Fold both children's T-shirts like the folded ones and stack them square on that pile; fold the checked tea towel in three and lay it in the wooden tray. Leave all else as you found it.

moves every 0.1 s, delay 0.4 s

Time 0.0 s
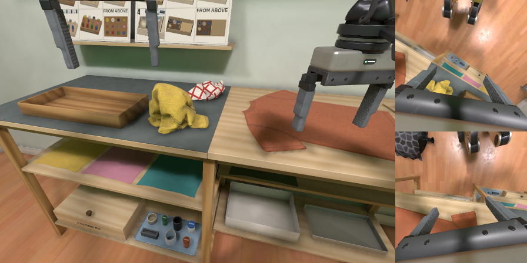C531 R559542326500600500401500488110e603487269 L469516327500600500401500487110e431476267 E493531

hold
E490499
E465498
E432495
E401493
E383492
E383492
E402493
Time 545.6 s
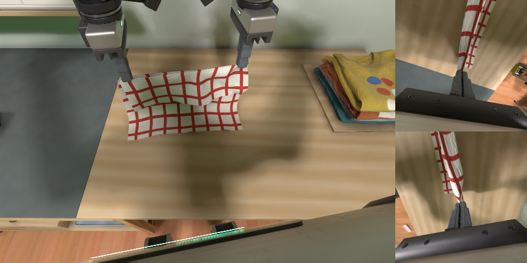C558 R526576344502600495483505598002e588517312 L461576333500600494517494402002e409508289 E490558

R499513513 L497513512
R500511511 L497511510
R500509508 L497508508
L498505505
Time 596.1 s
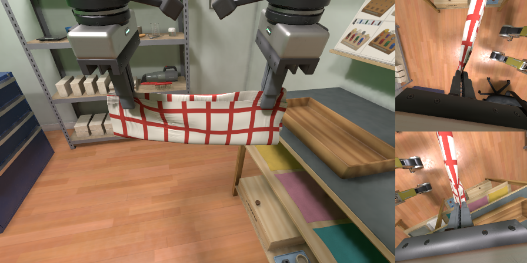C534 R530536326500598517499483598003e593498285 L471536326500598517500517402004e410490280 E500534

B571500501
B572500501
B573500500
B573500500
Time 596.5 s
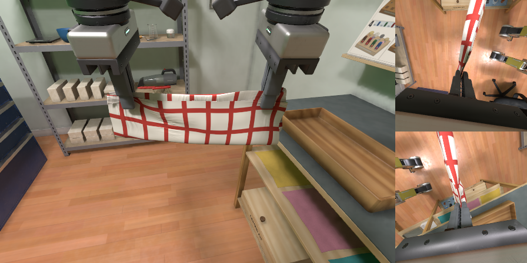C534 R530536326500598517499483598003e593498285 L471536326500598517500517402004e410490280 E500534

B573500500
B572500500
B570500500
B567500500
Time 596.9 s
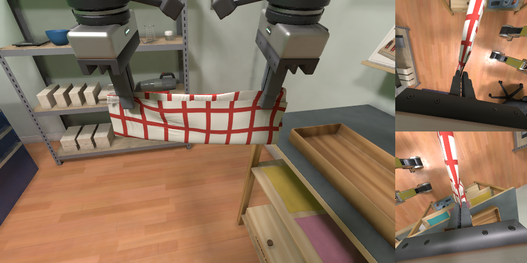C534 R530536326500598517499483598003e593498285 L471536326500598517500517402004e410490280 E500534

B564500500
B560500500
B556500500
B551500500
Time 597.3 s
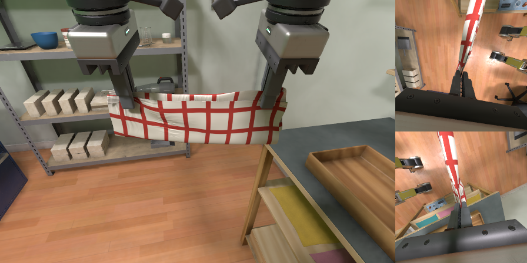C534 R530536326500598517499483598003e593498285 L471536326500599517500517401004e410490280 E500534

B546500500
B541500500
B535500500
B528500501
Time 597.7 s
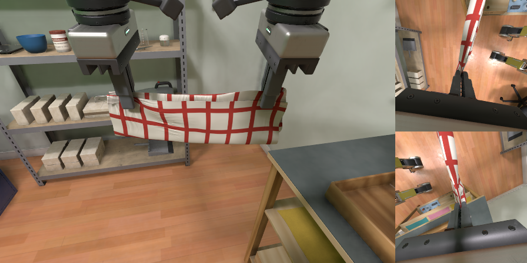C534 R530536326500599517499483598003e593498285 L471536326500599517500517401004e410490280 E500534

B521500501
B515500500
B508500499
B502500498
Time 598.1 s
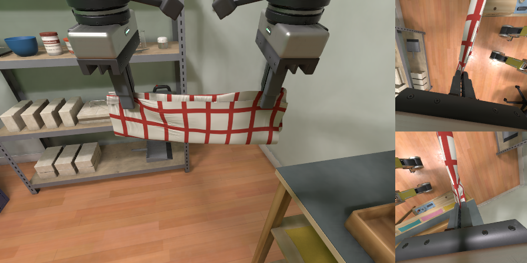C534 R530536326500599517499483599003e593498285 L471536326500599517500517401004e410490280 E500534

B500500493
B501500486
B502500478
R501500500500501500500 B503500470
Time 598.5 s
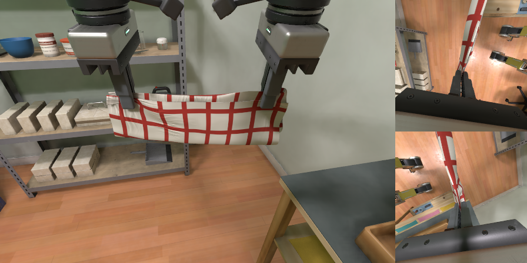C534 R530536326500599517499483599003e593498285 L471536326500599517500517401004e410490279 E500534

B504500462
L501500500 B504500455
B505500449
B505500443
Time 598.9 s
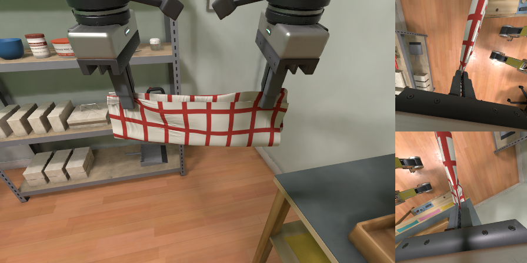C534 R530536326500598517499483598003e594498285 L471536326500598517500517402004e411490281 E500534

B506500438
B506500433
R501500500 L501500500500501499500 B506499428
B507499424
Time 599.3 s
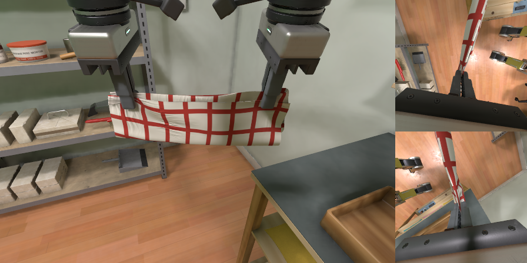C534 R530536326500598517500483598003e593498285 L472536326500599517500517401004e410490280 E500534

B507499421
B507500419
B507500417
L500499500 B507500416
